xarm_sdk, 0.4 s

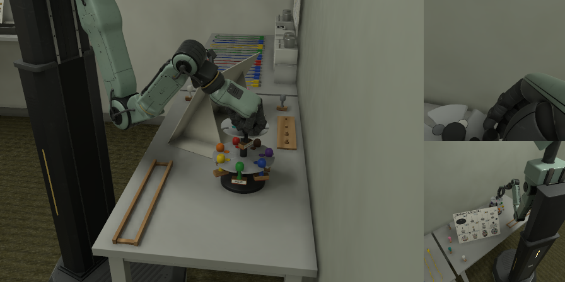R 553 52 217, -6 34 -94, 99 15 0, 16, tips 20 37 148, 31 73 150, 8 73 149, -13 52 67. Base. Camera 1007 -879 728, -46 75 -47, 86 52 0
arm.set_servo_cartesian([553.5, 51.7, 217.4, -179.7, -20.2, 98.5])
arm.set_gripper_position(122)
arm.move_thumb(20.1, 37.1, 148.5)
arm.move_index(30.8, 72.8, 150.3)
arm.move_middle(7.6, 72.6, 149.3)
arm.move_ring(-13.3, 51.6, 67.0)
base.move(0.0, 0.0, 0.0)

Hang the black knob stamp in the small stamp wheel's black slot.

arm.set_servo_cartesian([569.8, 66.3, 217.2, -180.2, -20.2, 116.0])
arm.set_gripper_position(14)
arm.move_thumb(22.2, 46.4, 146.3)
arm.move_index(29.7, 67.3, 149.0)
arm.move_middle(7.4, 68.6, 147.7)
arm.move_ring(-13.3, 51.7, 66.9)
base.move(0.1, 0.0, 0.0)
